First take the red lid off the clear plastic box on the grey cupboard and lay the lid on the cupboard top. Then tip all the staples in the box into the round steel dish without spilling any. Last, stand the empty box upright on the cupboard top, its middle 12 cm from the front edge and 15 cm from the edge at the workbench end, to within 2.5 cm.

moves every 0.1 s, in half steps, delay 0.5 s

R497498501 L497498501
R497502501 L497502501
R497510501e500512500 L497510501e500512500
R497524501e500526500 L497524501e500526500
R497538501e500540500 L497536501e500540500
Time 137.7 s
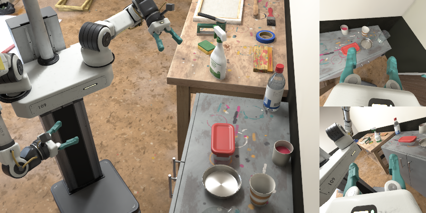C543 R411716460565508576573522435072e357647462 L500679523548554431423488437072e459699619

R497548501e501548498 L497548501e497548501
R497554501e502554496 L497554501e496554500
R499554502e502554496 L497554501e497554501
R499550502e501550498 L497548501e500552500
R497546501e500548500 L497546501e500546500
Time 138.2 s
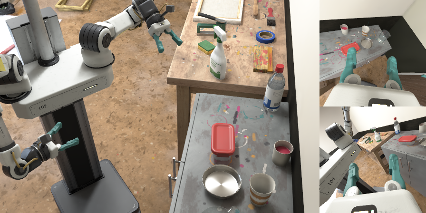C543 R411718460565508576573522435072e357649461 L500681523548555431423488437072e459701619

R497546501e500548500 L497546501e500546500
R497546501e500548500 L497546501e500546500
R497546501e500548500 L497544501e500548500
R497544501e500546500 L497544501e500546500
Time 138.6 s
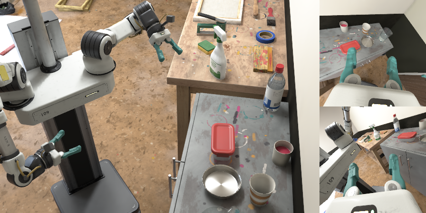C543 R411729460565508576573522435072e357661461 L500693523548554431423488437072e459713619

R497546501e500546500 L497544501e500548500
R498544499e500546500 L497544501e500546500
R498544499e500546500 L497544501e500546500
R499542502e499544502 L497542501e500544500
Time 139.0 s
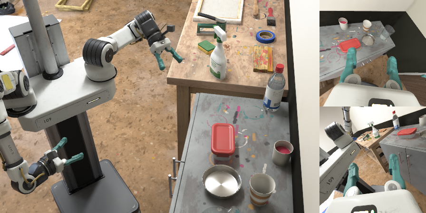C543 R411739460565508576573522435072e357670461 L500702523548555431423488437072e459722619

R499542502e499544502 L497542501e500544500
R497542501e499544502 L497540501e500544500
R497536501e498540504 L497536501e503540499
R497526501e499532506 L497526501e504532500
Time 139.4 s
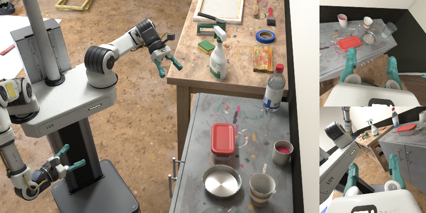C543 R411747460565508576573522435072e357677461 L500710523548554431423488437072e459729619

R497514501 L499514502
R497504501
hold
hold
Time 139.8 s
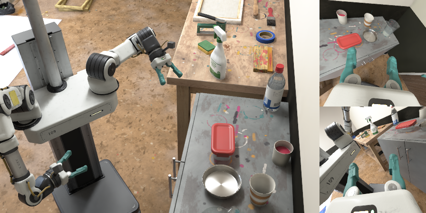C543 R411755460565508576573522435072e357686461 L500719523548555431423488437072e459738619

hold
L509510495502506496460
L523524489506514492460
L542544480510526487460
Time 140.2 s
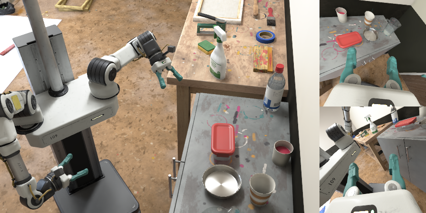C543 R411759460565508576573522435072e357690462 L500722523548555431423488437072e459742619

L558560474515534483500
L569572471518538480500
L571578471519540478468
L569580471519540478500
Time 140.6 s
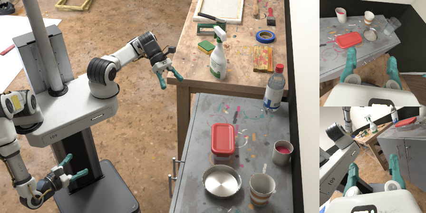C543 R411759460565508576573522435072e357690462 L501723523547554431422490439072e459742619

L566582472517540477500
L566584472517538479500
L566586473517538479500e534524456
L566584473517536479500
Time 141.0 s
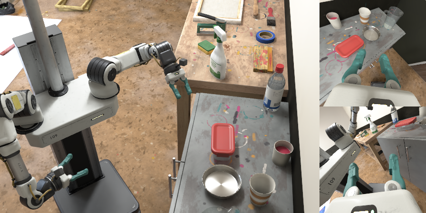C543 R411759460565508576573522435072e357690462 L513735517537557427410504458032e463748615

L563586474517536479500
L551582480515530483500
L538576485510522487500
L521560492506512492500
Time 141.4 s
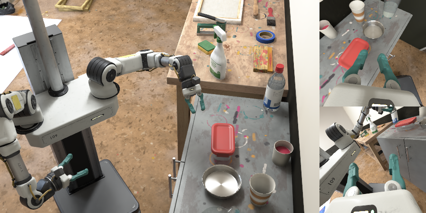C543 R411759460565508576573522435072e357690462 L526752511525561425403521484024e469753608

L507540499
L499520502
hold
hold
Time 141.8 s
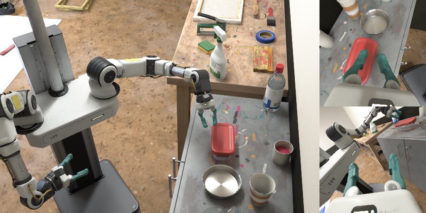C543 R411759460565508576573522435072e357690462 L538768507516566427406532509024e476755599

hold
hold
hold
L495496502
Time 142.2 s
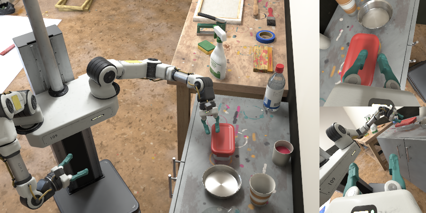C543 R411759460565508576573522435072e357690462 L540776506515567427407535512024e476758597

L495494502
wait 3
L497514501
L496530503
L496536503
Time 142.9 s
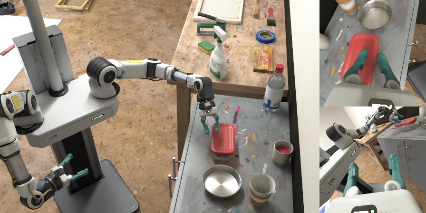C543 R411759460565508576573522435072e357690462 L539775506515567427407535512024e476758597

L497530501500502500500
L497526501
L496522500
L497512501e495512496
hold
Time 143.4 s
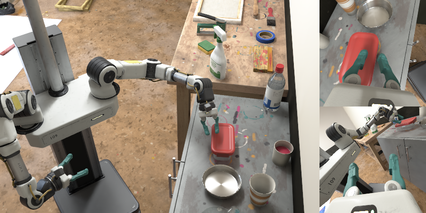C543 R411759460565508576573522435072e357690462 L539778506515567427407534512024e476759597

hold
hold
L497498501500500500476
hold
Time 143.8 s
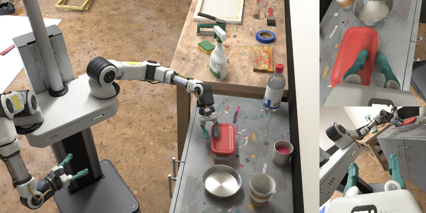C543 R411759460565508576573522435072e357690462 L539784506514567427407534513024e475761597

hold
hold
hold
hold
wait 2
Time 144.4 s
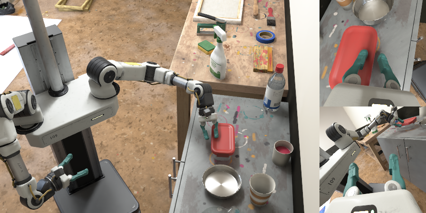C543 R411759460565508576573522435072e357690462 L539784506515567427407535513020e474762596

L497484501
L492466498
L469448486
L441446475500500500500
L421452465
L417462465e493498510
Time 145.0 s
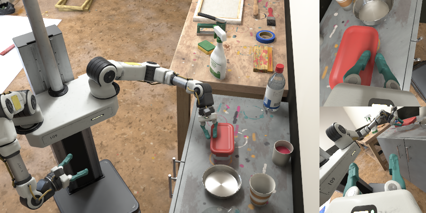C543 R411759460565508576573522435072e357690462 L539784506515567427407535513011e474762596

L416476463e493506506
L420488464
L443506475500500500500
L470522488
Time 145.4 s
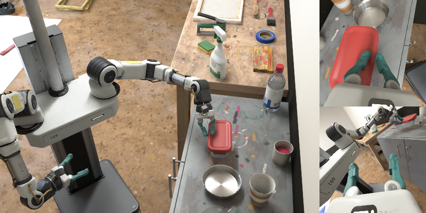C543 R411759460565508576573522435072e357690462 L534777504514567427407534513011e475759598

L488530497
L496530500
L497528501
L499526502
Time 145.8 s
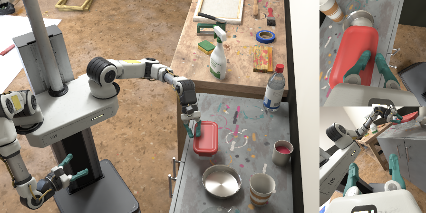C543 R411759460565508576573522435072e357690462 L517772496515567427407534513011e473760600

L497524501
L497520501
L497512501
hold
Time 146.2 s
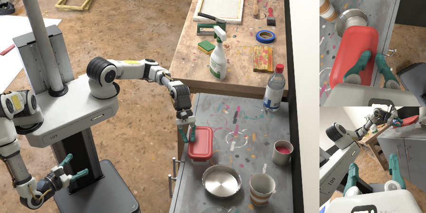C543 R411759460565508576573522435072e357690462 L515777495514567427407534513011e472762600

hold
hold
L497498501498500499513
hold
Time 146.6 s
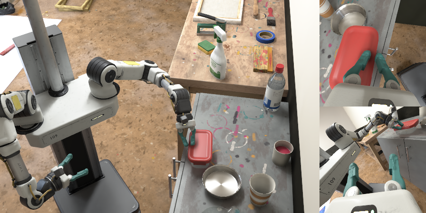C543 R411759460565508576573522435072e357690462 L515782495515567427407534513011e471763600

hold
hold
hold
hold
hold
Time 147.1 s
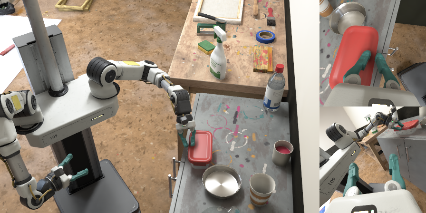C543 R411759460565508576573522435072e357690462 L515783495515567427407534512011e470764600

hold
hold
R502498501500500500460 L497496501500500500476
R514502502496502500460 L497482501
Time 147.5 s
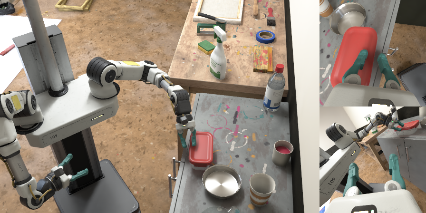C543 R411759460565508576573522435072e357690462 L515783495515567427407534512024e470764601

R536506504492504498460 L497468501e508494497
R565512507487508500500 L499462502
R590516507482514500460 L500466500
R606520510478516501468 L506476505499500502500
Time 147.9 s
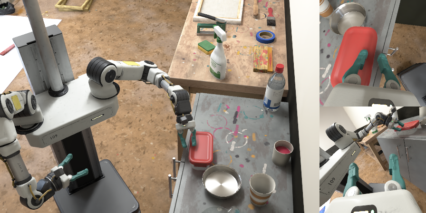C543 R411759460565508576573522435072e357690462 L515783495515567427407534512024e470764601

R610520510478518501500 L514486513496502505500
R612520511479518501500 L524492524493506510500
R611520513481520502500 L535490534489508515500
R610520514484520501500 L544490543486510520500
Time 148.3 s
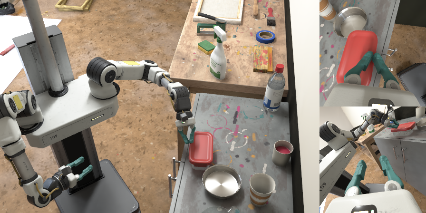C543 R420761461567512573571518432032e360690462 L515778495515567427407534512000e471763600

R610520516484520501500 L550492548483512521500
R610520519486520502500 L553496552483514523500
R610520521488522503500 L553500552483514523500
R609520522491522505500 L554504550483512523500
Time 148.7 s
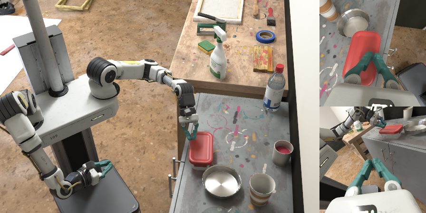C543 R442765462574522563563509423000e367691464 L518775498510565425406530514000e472762601

R608522524491522505500 L554506550485512522500
R606524528492522507500 L554510550485512522500
R605526530494522508500 L550516548485512522500
R602528532498522510500 L540532532485510517500
